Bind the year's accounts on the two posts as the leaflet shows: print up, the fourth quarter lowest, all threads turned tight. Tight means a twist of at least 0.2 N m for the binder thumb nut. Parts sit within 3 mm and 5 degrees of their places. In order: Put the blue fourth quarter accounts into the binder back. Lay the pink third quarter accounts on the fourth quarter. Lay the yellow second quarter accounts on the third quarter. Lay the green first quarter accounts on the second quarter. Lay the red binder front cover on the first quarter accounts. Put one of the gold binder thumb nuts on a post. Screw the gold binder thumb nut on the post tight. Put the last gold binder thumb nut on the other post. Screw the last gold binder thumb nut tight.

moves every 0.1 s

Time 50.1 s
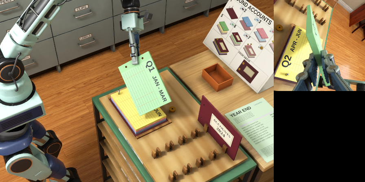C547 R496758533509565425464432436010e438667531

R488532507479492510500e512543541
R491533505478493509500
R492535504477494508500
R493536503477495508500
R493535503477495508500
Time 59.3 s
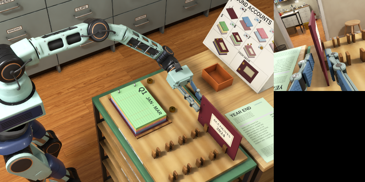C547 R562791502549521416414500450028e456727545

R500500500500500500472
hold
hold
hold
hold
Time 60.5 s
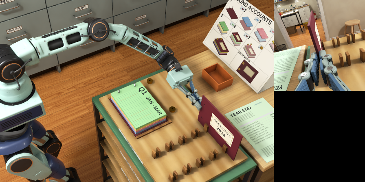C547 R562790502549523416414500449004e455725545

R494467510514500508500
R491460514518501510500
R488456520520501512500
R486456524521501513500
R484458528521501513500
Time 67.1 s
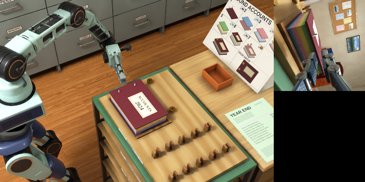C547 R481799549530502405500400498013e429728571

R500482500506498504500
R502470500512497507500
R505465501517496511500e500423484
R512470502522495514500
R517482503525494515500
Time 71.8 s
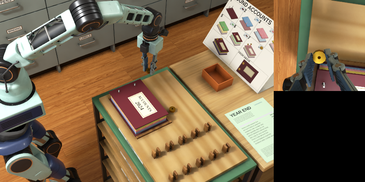C547 R511788553500600500583500444026e455677499

R489490488500466500500e494490484
R489494488501467500500e495493484
R489495488501466501500e496495483
R490497487500467501500e497497482
R490498487500466500500
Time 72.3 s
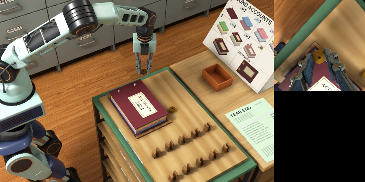C547 R505785547500600500600500504026e453673490

R491500487500467500500
R491500487500467501500
R491501487500467501500
R492502486501468501500
R493502488501471501500
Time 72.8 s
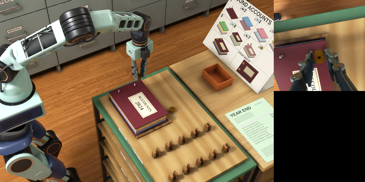C547 R500785540500600500579500562026e451673480

R495502490500476500500
R496502493500484500500
R497501496500491500500
R499500498500495500500
hold
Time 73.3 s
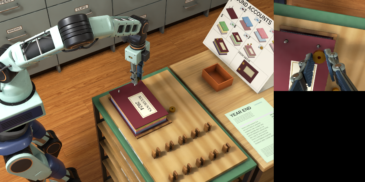C547 R498786536500600500559500581026e451674475

hold
hold
R499502501
R498504502
R497505502
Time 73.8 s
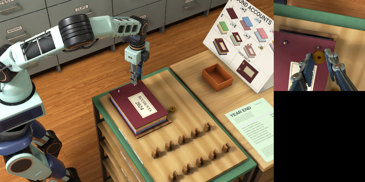C547 R498787537500600500559500581026e451675475

R497504502
R498504502
R498504502
R497505501
R497505501499500500500
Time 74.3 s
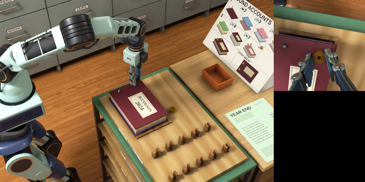C547 R496789538500600500559500581026e452675476

R499505501
R500505501
R499505500
R499505500
R500505500
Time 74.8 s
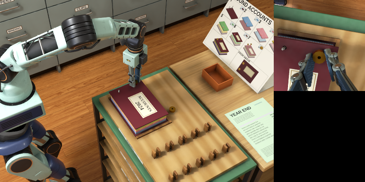C547 R496792538500600499559501581026e453677477

R500505500
hold
R500501500
hold
hold
R500501500500522500500
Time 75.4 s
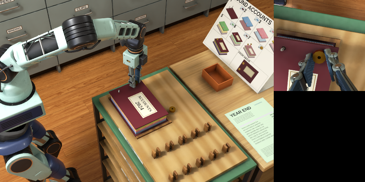C547 R496793538500600499561500579026e453677477

R500501500500544500500
R500501500499553500500
R500501500499552500500
R500501500499552500500
R500501500499553500500
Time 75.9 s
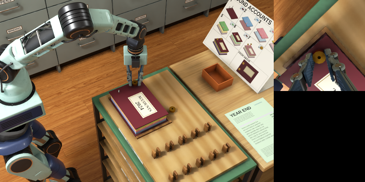C547 R496793538500600500600501493026e450671484

R500501500498552500500
R501501500498552500500e493489522
R501501500499552500500
R501501500499553499500e496495512
R501501500498553499500e499499506
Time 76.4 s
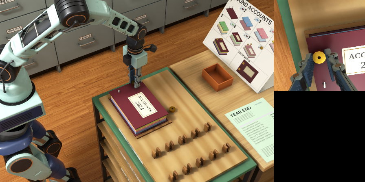C547 R495793538499600500550500413026e447666492

R501501500498552499500e500500504
R501501500499553499500e500500503
R502501500499553499500e501501501
R502501500499553500500e502502499
R502501499499552500500e501502500
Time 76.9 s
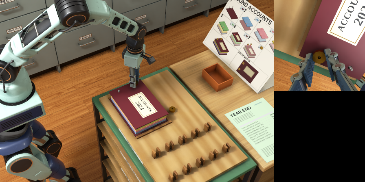C547 R495793538499600500455500411026e447666493

R502501499499552500500e500500502
R501501499498552500500e501500502
R501501499498553500500e501501501
R501501499498553500500e501502500
R501501499499553500500e500500504
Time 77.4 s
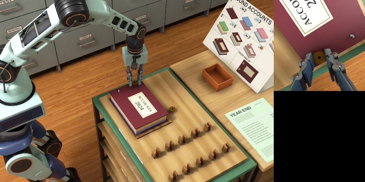C547 R496793538500600500401500488026e447666493

R501501499499549500500
R501501499499530500500
R501501499499511500500
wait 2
R500500500500500500500
hold
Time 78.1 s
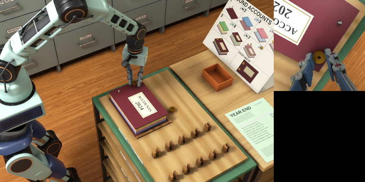C547 R496793538500600500403500526026e446665496

hold
hold
R500501499500498500510
R500501498500493500500
R500501499500474501500
R500500500500456501500
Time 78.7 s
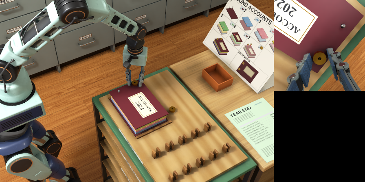C547 R496793538500600500400500508036e447666494

R500500500500447500500
R500500500501445500500
R500500500501445500500
R501500500501445500500
R500500500501445501500
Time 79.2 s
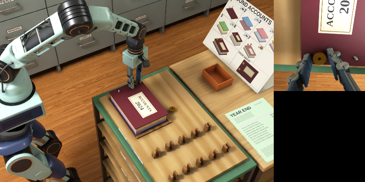C547 R496793538500600500440500420036e450670485

R500500500501446501500
R500500500501445500500
R499500500501446500500e507515483
R500500500501446500500
R501500500501446500500
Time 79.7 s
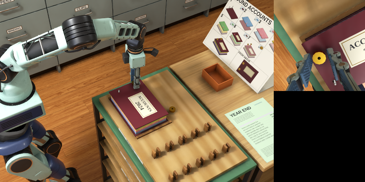C547 R496793538500600500537500407036e454678476

R500500500500446500500
R500500500500446500500
R500500500501446501500
R500500500501446501500e505517487
R500500500501446501500
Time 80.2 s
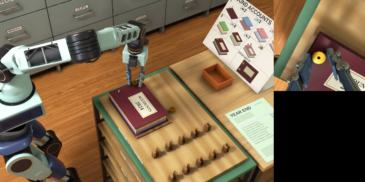C547 R496793538500600500599500483036e456686470

R500500500501446500500
R500500500501445500500
R499500500500446500500
R500500500500446500500e504516492
R501500500501445501500
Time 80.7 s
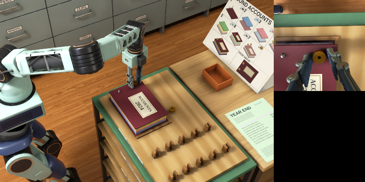C547 R496793538500600499566500575036e458693465

R501500500501446501500
R500500501500446500500
R499500500500446500500
R499500500501446501500e503514495
R500500500501445501500
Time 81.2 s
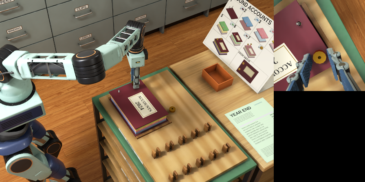C547 R496793538500600500469500595036e459700462

R500500500501450500464
R500500500500470500500
R500500500500495500500
R500500500499523500500e500497502
R501500500499545499500
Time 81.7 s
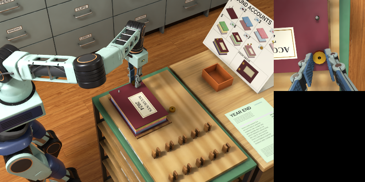C547 R496793538499600500441500581026e460702461

R501500500499554499500
R501500500499556499500e498489504
R501501500499555499500
R501501500499555499500
R501501499499555500500
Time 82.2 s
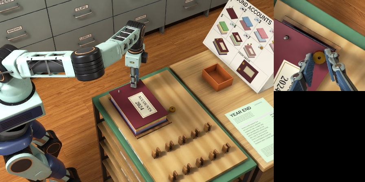C547 R496793538500600500537500593026e459696463

R501501499499555500500e498488507
R501501499498555500500
R501501500498555500500
R501501499498555500500e497486510
R501501499499555500500
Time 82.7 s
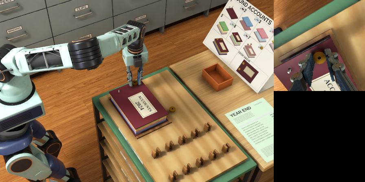C547 R496793538500600500599500516026e457688468

R501501499499554500500
R501501499498554500500
R500501499498556500500e496486513
R500501499498555500500
R500501499499555499500
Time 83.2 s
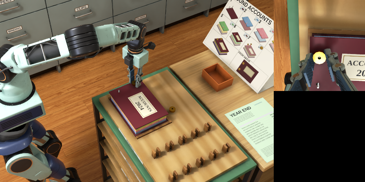C547 R496793538499600500565501424026e455681473

R500501499498555499500
R500501499498554500500
R500501499498555500500e495488516
R500501499498556500500
R500501499498555500500
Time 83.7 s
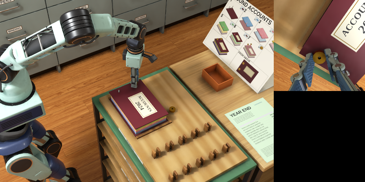C547 R496793538500600501469501405026e451673481

R500501499498554500500
R500501499498555500500
R500501499498555500500
R500501499498554500500
R500501500498555500500
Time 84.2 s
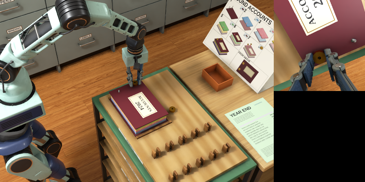C547 R496793538500600501403500477026e447667491

R501501500498550501500
R501501499499532501500
hold
R501501499500502500500
Re502502497
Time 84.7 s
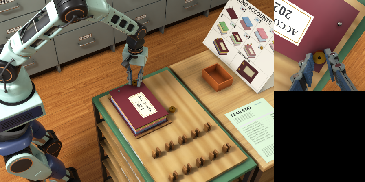C547 R496793538500600500403500526026e446665496

hold
hold
R500500500500500500500
hold
hold
hold
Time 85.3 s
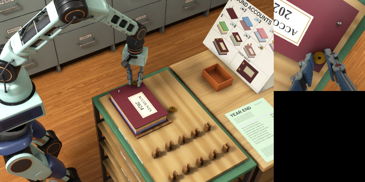C547 R496793538500600500404500526026e446665495

R500500500500497500510
R501501499500492500500
R500501500500474500500
R500500500500456500500
R500500500501447500500
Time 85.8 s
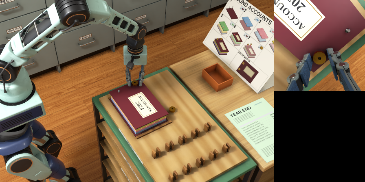C547 R496793538500600499401500489036e447666492

R500500500501446501500
R500500500500445501500
R500500501501446500500
R500500501501446500500
R500500500501445500500
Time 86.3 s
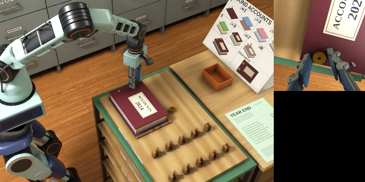C547 R496793538500600499458499409036e451672483

R501500500501446500500
R500501499501445501500e507516481
R499500500501446501500
R500500500501447500500
R500500501501446500500
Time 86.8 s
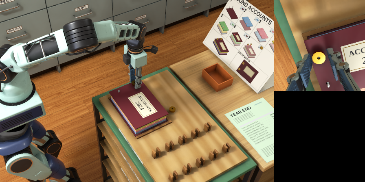C547 R496793538500600500555500417036e454679475

R500500500500446500500
R500500500500445500500e506517487
R500500500501445501500
R500501500501446501500
R500501501501445500500
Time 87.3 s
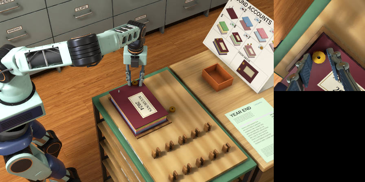C547 R496793538500600500600500503036e457688468

R499500500501445500500
R501500500500446500500
R501500500500446501500e504516493
R500500501501445501500
R500500499501446500500
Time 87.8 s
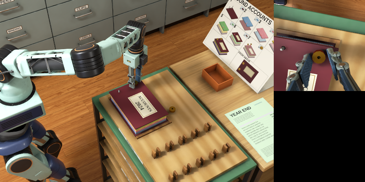C547 R496793538500600500549500587036e459695464

R499500500500446500500
R500500501500446500500e504514497
R500500501501446501500
R500501499501445501500
R500501499500449500464
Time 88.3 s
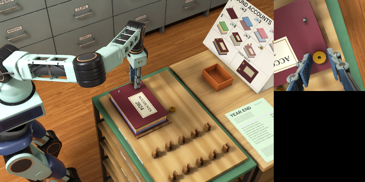C547 R496793538499600500452500588036e460702461

R500500500500469500500
R500500501500495500500
R500500500500523500500e500498501
R501500500499544500500
R501500500499554499500
